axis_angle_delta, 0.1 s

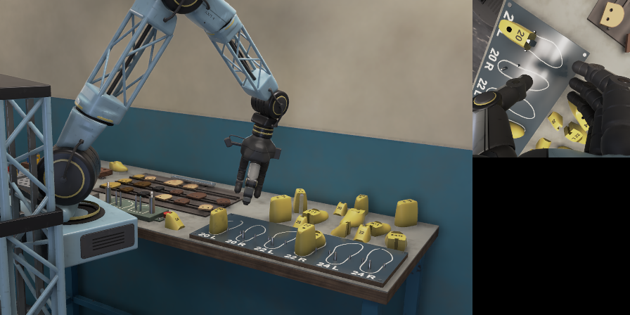R 591 -55 111, -14 14 -98, 70 71 0, 62, tips 0 -44 175, 30 42 178, 0 42 178, -30 42 178. Base. Camera -521 -1236 594, 65 72 -23, 75 -66 3

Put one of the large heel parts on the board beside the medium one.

position: 6.3 -0.4 0.0; rotation: -0.18 -0.23 0.96 18.3; gripper: 6.3; thumb: 0.0 0.0 0.0; index: 0.0 0.0 0.0; middle: 0.0 0.0 0.0; ring: 0.0 -0.1 0.0
